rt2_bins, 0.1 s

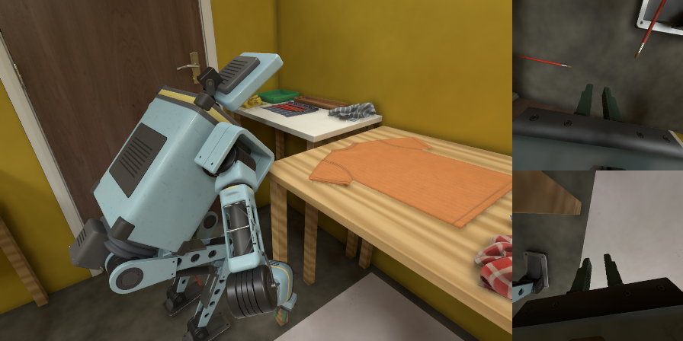R 195 -367 222, 1 0 -100, 34 -94 0, 24. L 186 301 212, 0 0 -100, -100 3 0, 19. Base. Camera -227 -842 1127, 54 72 -44, 78 -62 -6

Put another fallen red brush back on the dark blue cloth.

0 128 128 128 128 128 128 199 123 123 125 127 128 127 212 128 128 128
